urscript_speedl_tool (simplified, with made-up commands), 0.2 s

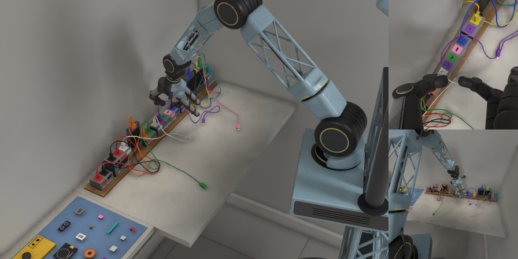R -133 1323 1879, -18 94 30, 98 20 -2, 20, tips 0 -23 158, 30 125 157, 0 20 160, -30 125 157. Base. Camera 2290, -1 61 79, 100 2 0

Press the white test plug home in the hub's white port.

speedl(in_tool([-0.041, -0.107, 0.063, -0.52, -0.64, 0.32]), a=5)
rq_move(222)
set_thumb([0.000, 0.000, 0.000])
set_index([0.000, 0.000, 0.000])
set_middle([0.000, 0.000, 0.000])
set_ring([0.000, 0.000, 0.000])
set_base([0.000, 0.000, 0.00])
